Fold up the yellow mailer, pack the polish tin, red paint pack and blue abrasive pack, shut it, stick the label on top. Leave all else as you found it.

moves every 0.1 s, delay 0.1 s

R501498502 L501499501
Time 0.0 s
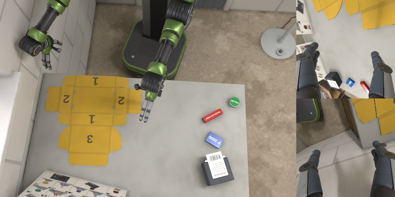C572 R368834418500600500465500406126t500425646i512574647m488574647e407749470 L494821341484588455530548582126t500575645i512426647m488426647e528758433

Lt500502499i500498499m500498499
Lt500510495i500490495m500490495
Lt500520488i500480489m500480489
Lt500524483i500475484m500475484
Lt500519486i500480486m500480486
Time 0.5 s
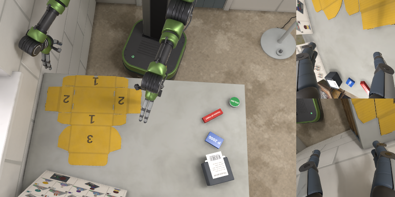C572 R368834418500600500465500406126t500425646i512574647m488574647e407749470 L494821341484588455530548582126t500588639i512413640m488413640e528758433

Lt500511491
hold
R502499502
hold
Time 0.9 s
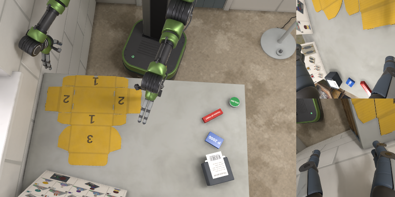C572 R368834418500600500465500406126t500425646i512574647m488574647e407749470 L494821341484588455530548582126t500603627i512398629m488398629e528758433

hold
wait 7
R500497500498498501500t500501500i500499500m500499500 L497499504
R496490490490489502500t500504501i500497501m500497501 L481498518503496502500
R491480480482478504500t500516505i500488504m500488504 L461497535506492505500
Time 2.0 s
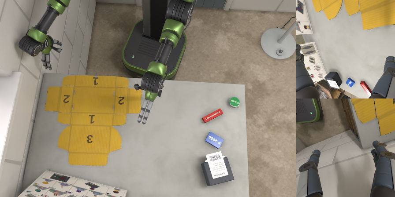C572 R368833417500600497469497405126t500426646i512573647m488573647e408751472 L492820342484588456529547583126t500603627i512398629m488398629e527758434

R490469478477469507500t500505502i500496501m500496501 L446496548508489506500
R492460482476466510500t500517504i500487503m500487503 L440495553508488507500
R497453492479464513500t500497499i500502499m500502499 L439495553508488507500
R501446500481464515500t500511502i500492502m500492502 L440495553509488507500
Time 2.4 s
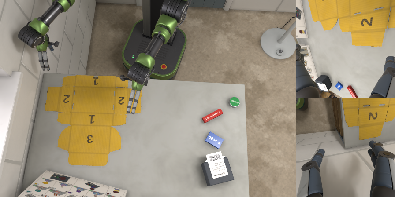C572 R364821409496595470507470405106t500440650i512563650m488563650e415763483 L473819359483591461514541590126t500603627i512398629m488398629e522762441

R506441511485464517500t500495498i500503499m500503499 L441495552509488507500
R509437520488465519500t500507501i500494501m500494501 L441496552509488507500
R513435531491467521500t500487496i500509497m500509497 L441496552509488508500
R515434538494470523500t500489496i500508497m500508497 L441496552509488508500
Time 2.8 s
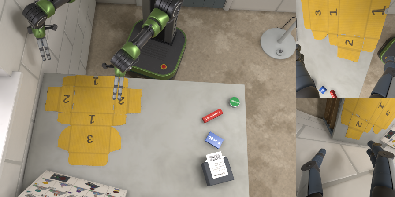C572 R367800414494588453552462423105t500440649i512562650m488562650e424773496 L452818377481593468498532595126t500603627i512398629m488398629e515763447

R517436545496473523500 L441496552509488508500
R518438549498476523500 L441495552509489507500
R519442553500479522500 L441495551509489507500
R518447552501482521500 L441495551509488507500
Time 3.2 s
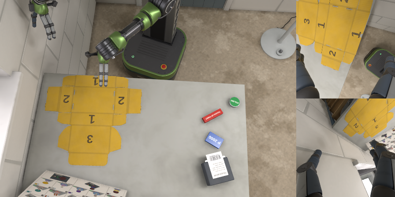C572 R372779430486583447580478444125t500429645i512570647m488570647e432779509 L431817394477594475482521596126t500603627i512398629m488398629e509763452

R513463537502489515500 L441496551509488508500
R507481520 L441496552509488508500
L441496552509488508500
L444496548508489507500
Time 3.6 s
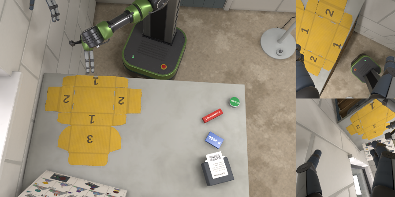C572 R375770439480582446587490452125t500428645i512570647m488570647e436781514 L410816412473594481467509594126t500603627i512398629m488398629e501761457

L461497534506492505500
R502499500 L481498518
hold
hold
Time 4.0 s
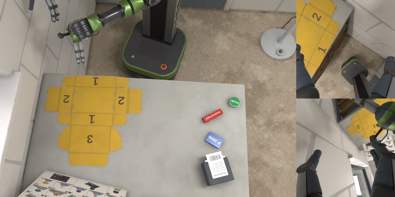C572 R375770439480582447587490452125t500428645i512570647m488570647e436780514 L399815421470594484460503591126t500603627i512398629m488398629e497759460

hold
hold
L501500501
R501499501500499500500
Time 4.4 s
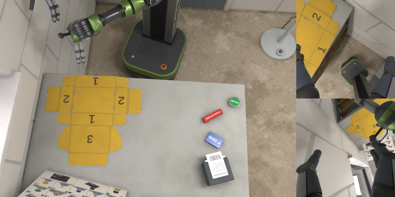C572 R375770439480582447587490452125t500428645i512570647m488570647e436780514 L400815421470594484460502592126t500603627i512398629m488398629e497759460

L502499502
R502498502
hold
hold
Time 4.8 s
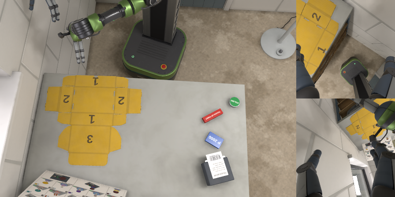C572 R375769439480582446588490453125t500428645i512570647m488570647e436780514 L400815421470594484460503592126t500603627i512398629m488398629e497759460

hold
hold
B503499503
B511498511
B522495522
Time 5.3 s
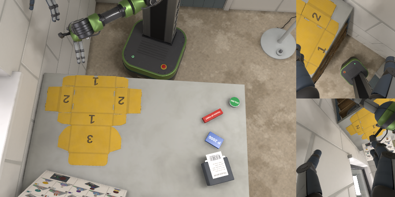C572 R375769439481582446588490453125t500428645i512570647m488570647e435780512 L400815420470594484459503591126t500603627i512398629m488398629e497759458

B534493534
B543491543
B549491548
B550491550
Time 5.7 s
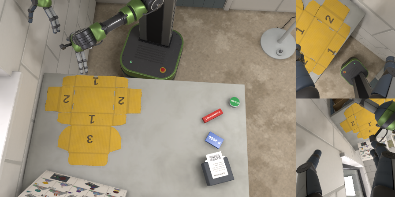C572 R378769413486582444592490463125t500428645i512570647m488570647e429780490 L404815398472594481450503587126t500603627i512398629m488398629e497759444

B549491548
B544492544
B536493536
B525495526
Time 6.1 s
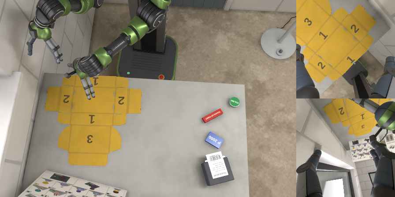C572 R385770378494582444596490475125t500428645i512570647m488570647e426781465 L413816367475594478439502579126t500603627i512398629m488398629e499760427

B513497514
hold
R501498504499500500500
L501498503
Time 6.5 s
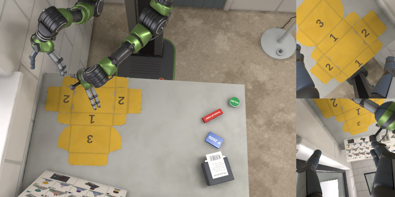C572 R388770371496582443597490479125t500428645i512570647m488570647e426781460 L416815360475594477436502577126t500603627i512398629m488398629e500760425

hold
hold
hold
hold
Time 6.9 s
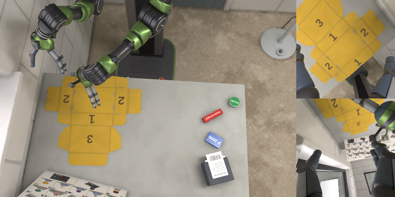C572 R388769371496582443597490479125t500428645i512570647m488570647e425780460 L416815360475594477436503577126t500603627i512398629m488398629e499759424

hold
hold
hold
hold
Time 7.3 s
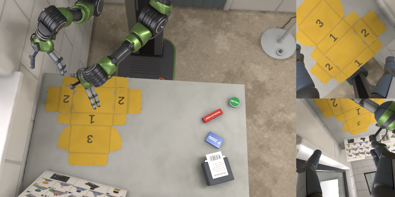C572 R388769371496582443597490479125t500428645i512570647m488570647e426781460 L416815360475594477436503577126t500603627i512398629m488398629e499759424

hold
R501500500 L501500500
R501505501e500505499 L501505501e499504499
R501512502e500513499 L501512502e500513499
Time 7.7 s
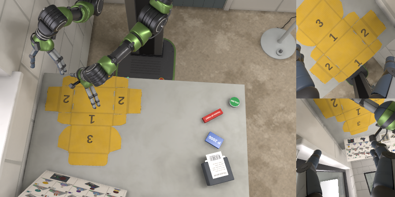C572 R388770371496582443597490479125t500428645i512570647m488570647e426781460 L416815360475594477436503577126t500603627i512398629m488398629e499759424

R502522502e500522500 L502522502e499521499
R502528501e501526502 L501529501e499525499
R502531501e501527502 L501531501e499525498
R501529501e500527502 L501529500e499525498
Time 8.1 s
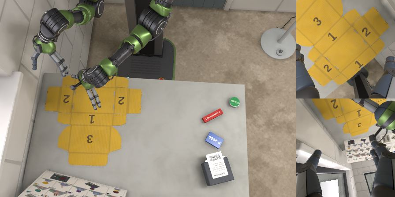C572 R388777371496582443597490479125t500428645i512570647m488570647e426789461 L416824360476594477436503577126t500603627i512398629m488398629e499767424

R501527501e500526500 L501525501e499525499
R501524501e499526498 L501523501e500525499
R501518501e498525494 L501518501e500525499
R501510501e498517494 L501511501e500517499
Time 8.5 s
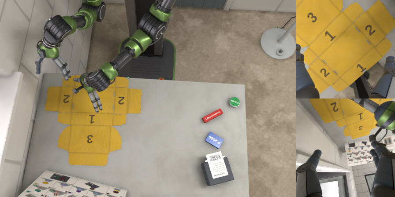C572 R388787371496582443597490479125t500428645i512570647m488570647e426798461 L416833360475594477436503577126t500603627i512398629m488398629e499776424

hold
hold
hold
L504517500500494500500
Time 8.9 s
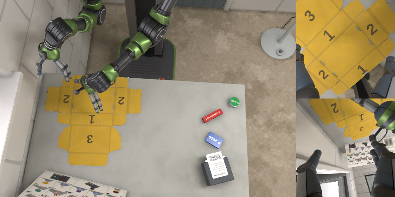C572 R388789371496582443597490479125t500428645i512570647m488570647e425800460 L416835360475594477436503577126t500603627i512398629m488398629e499779424

L505535498500489500500
L506549497500486500500
L506548497500487500500
L505544498500490501500
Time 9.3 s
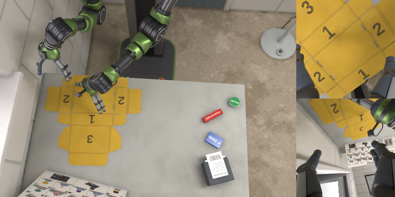C572 R388789371496582443597490479125t500428645i512570647m488570647e425800460 L417846359479594474428502569126t500603627i512398629m488398629e500779425

L504539500500493501500
L502532500
L502525501499499500500
L501515501
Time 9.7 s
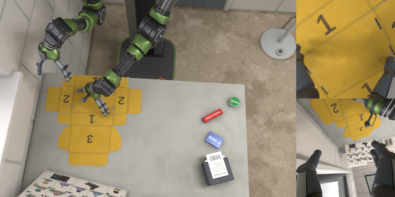C572 R388789371496582443597490479125t500428645i512570647m488570647e425800460 L418860359480594473422502563126t500603627i512398629m488398629e498776422

hold
hold
hold
Lm500502502
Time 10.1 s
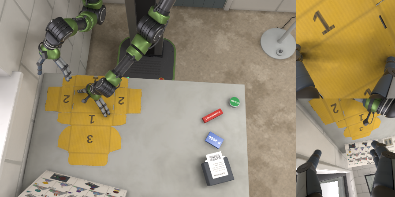C572 R388789371496582443597490479125t500428645i512570647m488570647e425800460 L418861358480594472422502563126t500604626i512398629m488396627e497775422

L503505502
R501499501 L508505503t500498501m500503502
L513505503500499500500
L519505504m500504503
